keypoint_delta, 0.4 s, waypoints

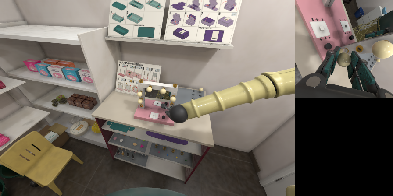R 158 550 535, 5 69 72, 73 -52 44, 32. Base. Camera 676, 0 63 78, 100 0 0

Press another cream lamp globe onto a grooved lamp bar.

R356536502532465532494507491 B500500500
